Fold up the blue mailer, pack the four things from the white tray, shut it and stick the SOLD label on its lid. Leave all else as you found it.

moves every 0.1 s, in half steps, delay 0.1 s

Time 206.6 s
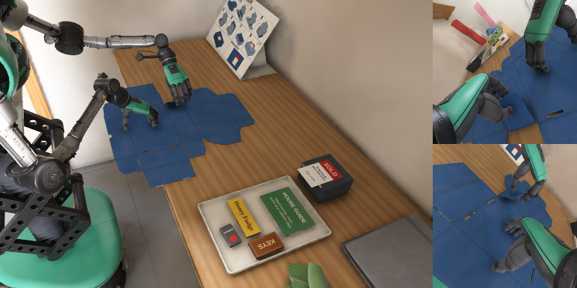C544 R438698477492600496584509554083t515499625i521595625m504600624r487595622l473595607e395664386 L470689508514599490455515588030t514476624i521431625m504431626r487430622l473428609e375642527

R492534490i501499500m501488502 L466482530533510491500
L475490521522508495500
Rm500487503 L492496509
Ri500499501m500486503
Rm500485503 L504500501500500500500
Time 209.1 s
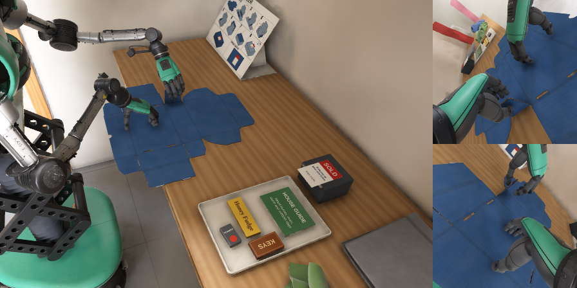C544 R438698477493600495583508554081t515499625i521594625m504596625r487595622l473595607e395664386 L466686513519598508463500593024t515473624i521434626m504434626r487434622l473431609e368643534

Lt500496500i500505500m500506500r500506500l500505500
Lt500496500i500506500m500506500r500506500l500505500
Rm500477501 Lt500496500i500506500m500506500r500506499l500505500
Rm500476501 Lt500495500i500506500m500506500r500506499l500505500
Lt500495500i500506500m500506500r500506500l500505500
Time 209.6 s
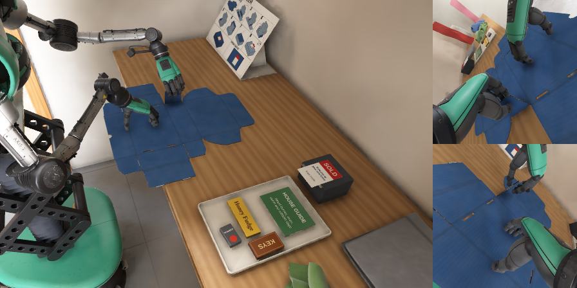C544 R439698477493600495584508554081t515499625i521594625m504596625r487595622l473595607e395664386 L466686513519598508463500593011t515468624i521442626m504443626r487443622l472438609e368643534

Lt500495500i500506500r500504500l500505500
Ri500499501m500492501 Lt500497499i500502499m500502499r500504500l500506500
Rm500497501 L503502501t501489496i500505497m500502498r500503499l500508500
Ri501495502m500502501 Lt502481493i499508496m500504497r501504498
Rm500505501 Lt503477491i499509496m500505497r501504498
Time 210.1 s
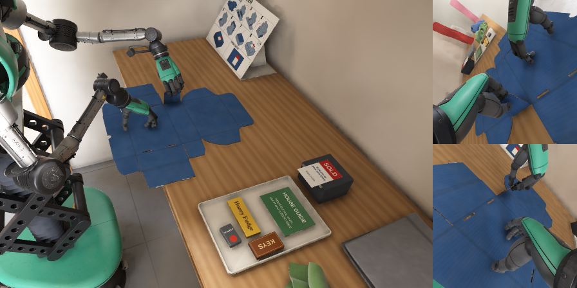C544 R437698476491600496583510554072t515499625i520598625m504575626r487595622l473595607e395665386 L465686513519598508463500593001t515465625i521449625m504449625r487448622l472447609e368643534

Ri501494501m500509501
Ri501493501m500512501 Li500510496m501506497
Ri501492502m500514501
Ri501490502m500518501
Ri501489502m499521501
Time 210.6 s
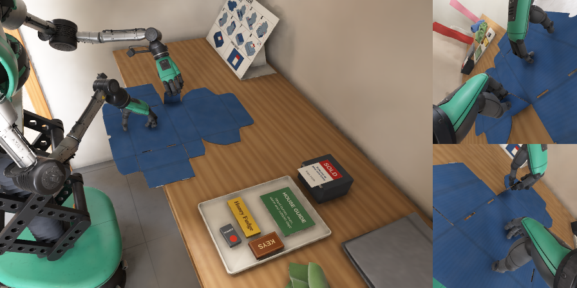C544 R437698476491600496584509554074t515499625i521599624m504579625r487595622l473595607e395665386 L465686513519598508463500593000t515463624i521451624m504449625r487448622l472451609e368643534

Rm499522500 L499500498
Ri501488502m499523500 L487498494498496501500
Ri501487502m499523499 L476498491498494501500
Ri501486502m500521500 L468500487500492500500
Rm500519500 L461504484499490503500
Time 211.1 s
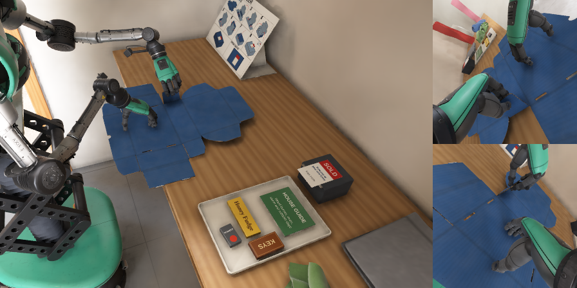C544 R437698476491600496584509554080t515499625i521598625m504591624r487595622l473595607e395665386 L463685512520598508461500592000t514463624i522450625m504450625r487448622l472451609e364644535

Ri501486501 L458510480499490503500
Ri501485501 L456518483499490503500t508479492i498511495m500505498r501504498
L458526482499490503500
Ri500485501 L459534484497490505500
Ri500485501m500514501 L464542487497490505500t509480492i498512494r500502499l505503499
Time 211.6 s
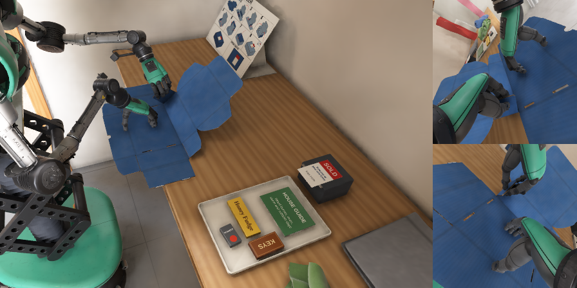C544 R437698476492600496584509554082t515499625i522596625m504596624r487595622l473595607e395665386 L453686508521597510453501588000t511462623i521449625m504450625r488450621l470450610e353647537

Ri500485501 L472546490499492504500
Ri500485501 L479548492499494504500i499514494r500501500l502502499
Rm500513501 L486546496499494503500t506482493i500515493l499500500
Rm500512502 L494544500
Ri500489501 L497540503
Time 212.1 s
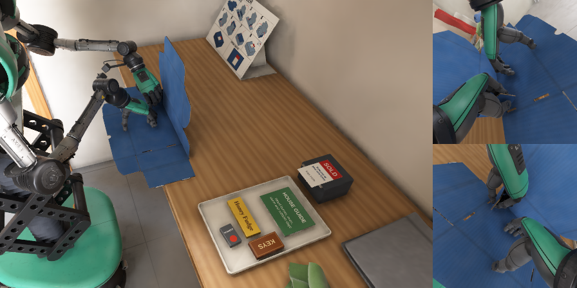C544 R437698476492600496584509554080t515499625i522592625m504596624r487595622l473595607e395665386 L446695505519598511447501585000t516461623i521448625m504450625r488451621l474452609e345650536

L499542504
Ri499496501m500510502 L499546504t501480492i502511496r500501500
Ri499499501m500509502
Ri499501500m500508502
Ri499503500m501507502 L497540505
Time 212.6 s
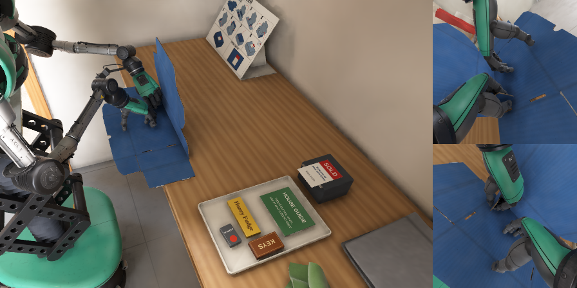C544 R437698476492600495584509554077t515499625i521585627m503598625r487595622l473595607e395664386 L446698504520597511446502584000t518461623i519449625m504451624r488452621l473452609e345651535

Ri500505500m501506502
R498526488494498508500t500503500i500503499m501499501r500496500l500496502
R492502469501494497500t500504500i500503499m501496501
R486478456511490488500i500501499m500490500r500496500
R479462454516486480500t500502500m499490500
R470468453520484477500t500508500i500496500m500501500 L495540504
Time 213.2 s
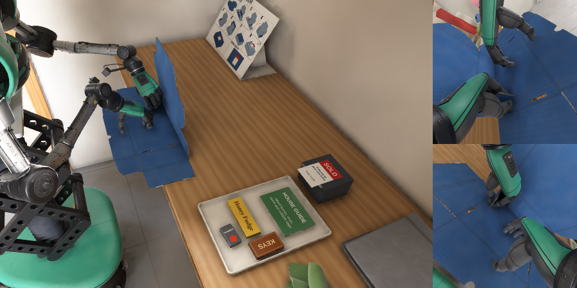C544 R435696471499600500582501558074t515503625i521588626m504595626r488591622l473592608e392664376 L446698504520598510446502584000t519462623i519450625m504451624r488452621l473452609e345651535

R463484453520484479500t500499500i500501500m500499500
R459498453520482479500t500504500i500498500m500497499
R457504453522482478500t500497500i500503500m500496500
R456506456524482477500m500498500
R459510459524482477500e455438422
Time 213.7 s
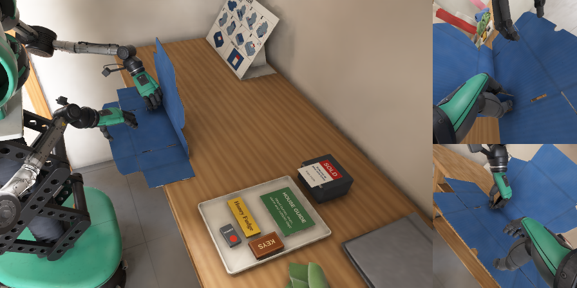C544 R424691458520596521569471567067t515506625i521587626m504590625r488590622l473591608e382654348 L446698504520597510446502584000t518462623i519450625m504451624r488452621l473452609e345651535

R468518466523484480500e444450447
R484526482520490483500e433476482
R496530495516494486500e411496513
R503526501516496486500e367508550
R511528501510496492500
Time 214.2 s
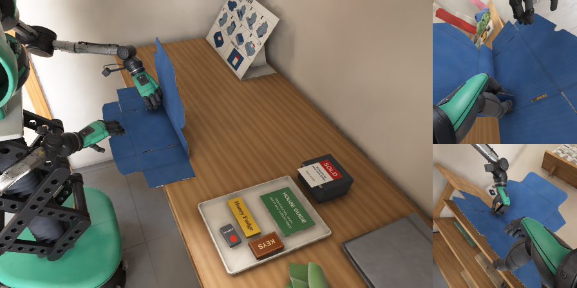C544 R418696452534584542553446565070t515504625i521590626m504589625r488590622l473591608e365644338 L446698504520597510446502584000t518462623i519450625m504451624r488452621l473452609e345651535

R527522506503496497500
R544496519503500497500
R544478525500504500500
R533466529496510506500
R522456535491516509500t499503500
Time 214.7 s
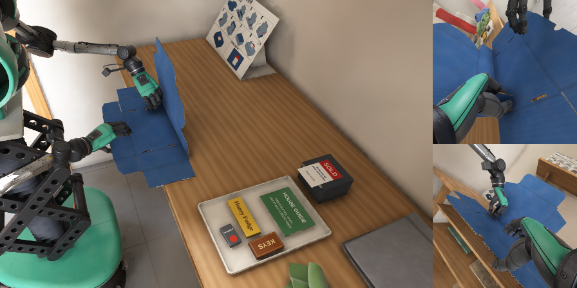C544 R424697455537580547550440563073t516501624i521590626m504589625r488590622l473591608e363648343 L446698504520597510446502584000t518462623i519450625m504451624r488452621l473452609e345651535

R518454542485518513500t499508501
R521458552482520516500t499511501
R528466558481522519500t500512501
R533474561481522519500t501513501
R539482559484522520500t501513501
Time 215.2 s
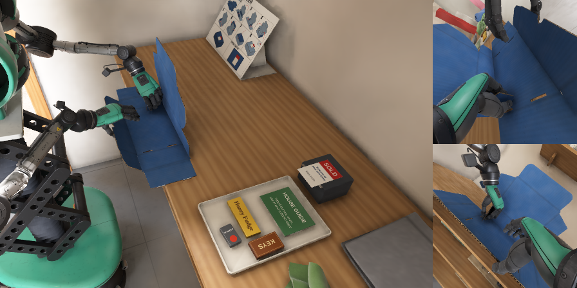C544 R429687465533590530568456559076t514499624i521590626m504589625r488590622l473591608e379657353 L447698504520597511446502584000t519462623i519450625m504451624r488452621l473452609e345651535

R545490554484522522500t502512500e529536613
R554500547485518524500
R559510539485512524500t503513500
R559520531488508521500e551502563
R553528527490504516500t504511501e554494541
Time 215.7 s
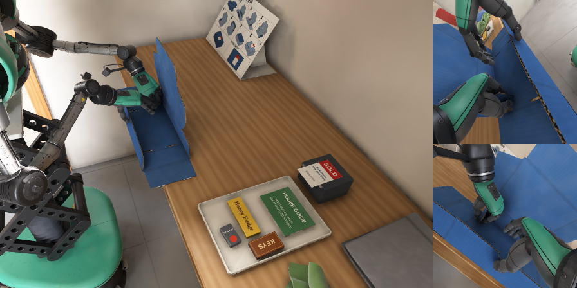C544 R440686477517598511583480551071t513503624i521590626m504589625r488590622l473591608e387666380 L447698504520597511446502584000t518462623i519450625m504451624r488452621l473452609e345651535

R545530521494502513500e549490526
R532524515496502508500t504510501e539492515
R521518508497502505500e525494504
Rt503514501
R495500491503500495500t503516501
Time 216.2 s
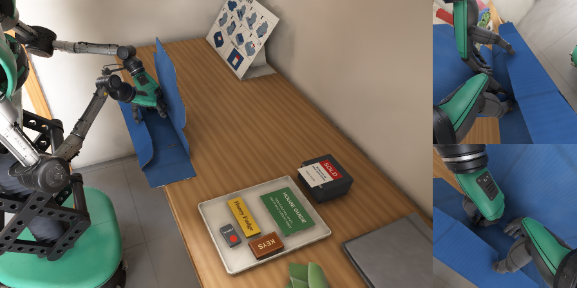C544 R448691480507600505586492550075t515500624i521590626m504589625r488590622l473591608e398664387 L447698504520597511446502584000t518462623i519449625m504451624r488452621l473452609e345651535

R465476465508500485500t503517501e454508450
R448470437512500479500t502515500
R448482414516500472500t499508500
R457494409517502469500t498502500
R466494416517506469500t497498500
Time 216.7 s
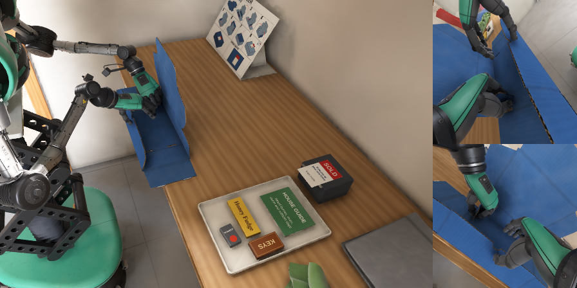C544 R439685468521597512584476549059t519515625i521590626m504589625r488590622l473591608e388663369 L447698504520597510446502584000t518462623i519450625m504451624r488452621l473452609e345651535

R474492427517510469500t498494500
R477490432517512469500t498490500e450450420
R484492451511510475500t499491500
R493498479504504488500
R501502496
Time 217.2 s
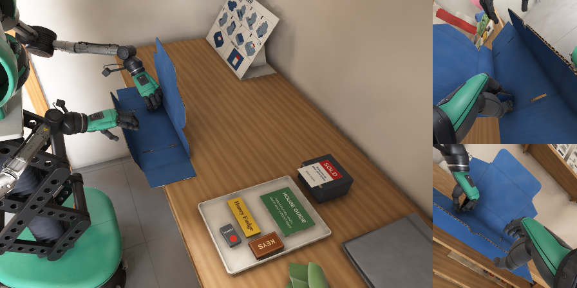C544 R432682449548585523576447536067t515507625i521590626m504589625r488590622l473591608e374651345 L447698504520597510446502584000t518462623i519450625m504451624r488452621l473452609e345651535

hold
hold
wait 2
R508504504
hold
R505504503
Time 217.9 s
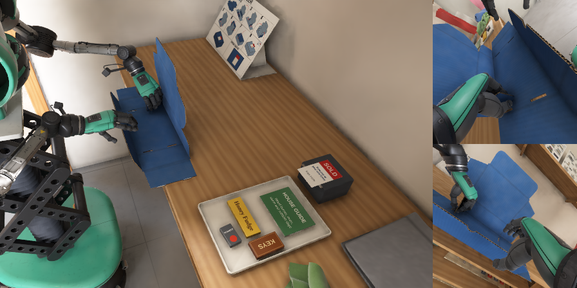C544 R432682448549584523576446536070t515505625i521590626m504589625r488590622l473591608e373651344 L447698504520597510446502584000t518462623i519450625m504451624r488452621l473452609e345651535

hold
hold
R504502499t500498500i500501500
R495506478501500497500t500504500i500495500m500495500r500494500l500495501
R487512456504502492500t500510500i500490500r500490500
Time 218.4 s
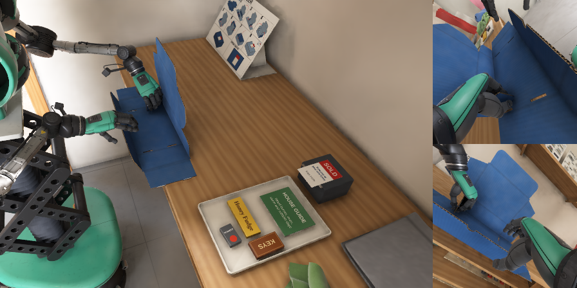C544 R432683447550584523576445536070t515504625i521590626m504589625r488590622l473591608e373651344 L447698504520597510446502584000t518462623i519450625m504451624r488452621l473452609e345651535

R484514446504504492500m500495500r500495500l500495500
R484516444504504492500t500502500i500497500m500495500r500495500l500496500
R484516446504502492500t500502500i500498500m500495500l500496500
R487518447502502493500t500506499i500496499m500498499
R494522449499504498500t500500499i500498500m500498500
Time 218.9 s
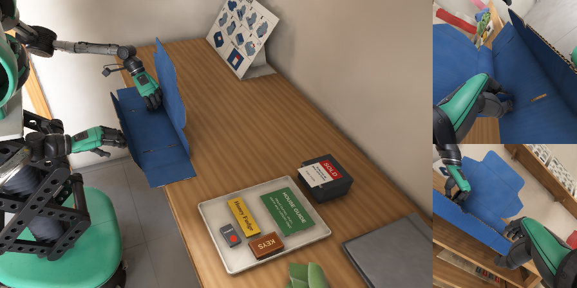C544 R427686432556579526572438532053t515513625i521580626m504581626r488580622l473583609e372639332 L447698504520597510446502584000t518462623i519450625m504451624r488452621l473452609e345651535

R503530457496504508500t500504500i500497500m500497500
R516540472492502520500t500498500i500501500m500499500
R530544488486500528500i500501500e530496496
R547524503486496528500
R559502514489492525500
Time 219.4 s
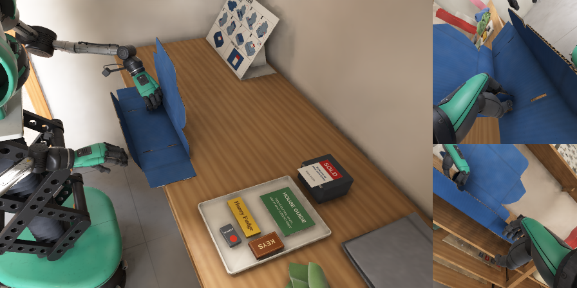C544 R430695423545587519580451535049t515515624i521579625m504579625r488580622l473582609e377632327 L447698504520597510446502584000t518462623i519450625m504451624r488452621l473452609e345651535

R560488522490486520500
R558480529490482516500
R552480531492476513500
R542484532492470513500
R530486534492466513500
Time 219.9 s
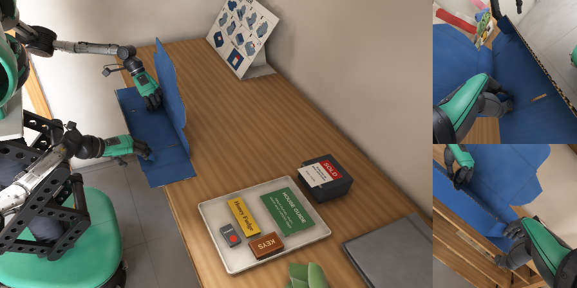C544 R443692430527595517579468552049t515514624i521577625m504579625r488580622l473582609e393631328 L447698504520597510446502584000t518462623i519450625m504451624r488452621l473452609e345651535

R518488536491466511500i500502500
R506492536491466509500i500503500
R496496537492464509500
R487498536496464506500i501503500
R482502533497464503500
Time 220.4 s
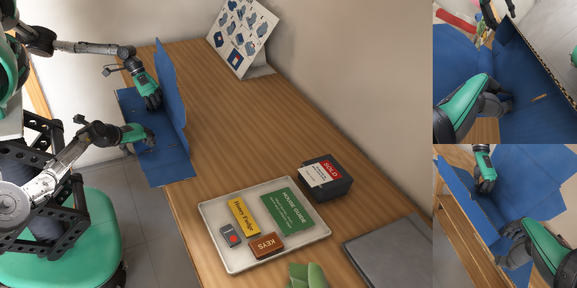C544 R444690439513598517559479578050t515514624i520579625m504579625r488580622l473582609e407626331 L447698504520597510446502584000t518462623i519450625m504451624r488452621l473452609e345651535

R478506530497464503500
R480506528499464503500
R485506526499462503500
R489506523499462503500
R492506521501464502500
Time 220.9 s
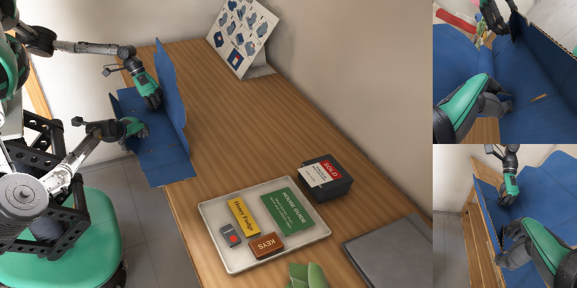C544 R438691446506598518529481594052t515513624i521580625m504579625r488580622l473582609e415625334 L447698504520597510446502584000t518462623i519450625m504451624r488452621l473452609e345651535

R494506521501466502500i500499500
R499504515500478500500r500498500l500499500
R501502508t500507500i500497500m500499500r500495500l500495500
Rt501513499i500495500m500498500
Rt501518498i500493499m500496499
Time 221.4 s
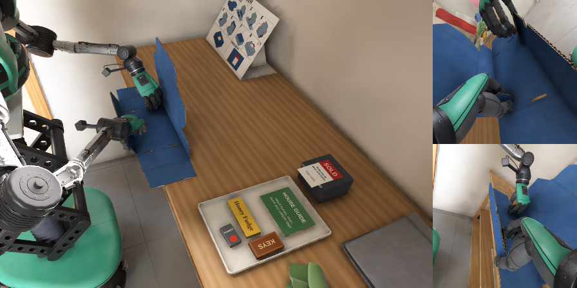C544 R436691449503598519510481598053t514512624i521579625m504579625r488577622l473579609e420624338 L447698504520597511446502584000t518462623i519450625m504451624r488452621l473452609e345651535

Rt501515498
R503500503499502503500t500508499m500497500r500497500l500497500
R505486496499514503500t500503500i500496500
R507466489500528500500t499500501i500497500m500500501l500497500
R511446482502530499500i500498500m500499500r500497500l500497500
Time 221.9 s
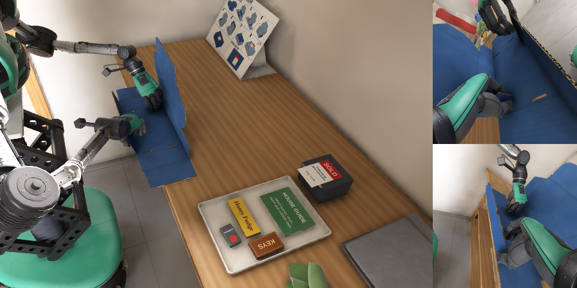C544 R437689448503598519518481597036t516523623i521574625m504575625r488573622l473575609e419624337 L447698504520598510446502584000t518462623i519450625m504451624r488452621l473452609e345651535

R515434476504528499500r500497500l500497500
R532442468502526499500r500497500
R553460461500526500500t499493500i500505500m500504500r500509500l500509500
R575482458499522503500m500505500
R558498472499512503500
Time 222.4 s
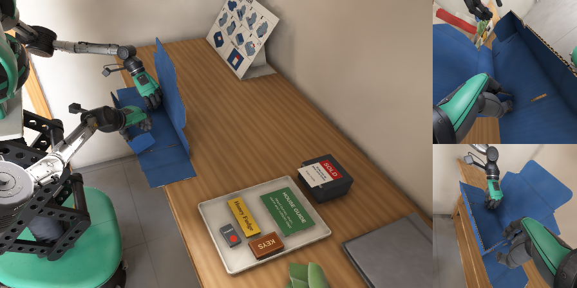C544 R445675439509598520542478588042t515519624i521576625m504576625r488574622l473577610e415612329 L447698504520597510446502584000t518462623i519450625m504451624r488452621l473452609e345651535

R525502492498504501500i500502500
hold
R503502503
hold
L503502503500500500500
